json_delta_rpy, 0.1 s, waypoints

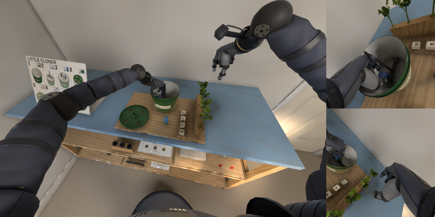R 547 -269 305, 0 0 -100, 100 -1 0, 29, tips 15 16 124, 15 77 125, 6 44 74, -10 40 66, -21 39 60. L 660 -28 91, 1 -2 -100, -55 83 -2, 8, tips 16 -30 124, 16 -60 125, 7 -45 63, -10 -43 56, -22 -42 51. Camera 129 -6 562, 67 -5 -74, -8 -100 0

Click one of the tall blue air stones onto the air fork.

{"right": {"position": {"x": 0.8, "y": -0.1, "z": 0.0}, "rotation": {"roll": 0.4, "pitch": -0.2, "yaw": -0.3}, "grip": 0.31, "thumb": {"thumb_x": 0.2, "thumb_y": -0.4, "thumb_z": 0.0}, "index": {"index_x": 0.0, "index_y": 0.1, "index_z": 0.0}, "middle": {"middle_x": 0.0, "middle_y": 0.0, "middle_z": 0.7}, "ring": {"ring_x": 0.0, "ring_y": 0.0, "ring_z": 0.1}, "little": {"little_x": 0.4, "little_y": 0.2, "little_z": 0.2}}, "left": {"position": {"x": 0.2, "y": -0.2, "z": -7.7}, "rotation": {"roll": -0.2, "pitch": 0.0, "yaw": 0.4}, "grip": 0.00, "thumb": {"thumb_x": 1.9, "thumb_y": -17.8, "thumb_z": -5.7}, "index": {"index_x": 2.9, "index_y": 17.4, "index_z": -6.4}, "middle": {"middle_x": 0.0, "middle_y": -0.1, "middle_z": 0.0}, "ring": {"ring_x": 0.3, "ring_y": 0.6, "ring_z": 0.3}, "little": {"little_x": 0.6, "little_y": 0.5, "little_z": 0.3}}}
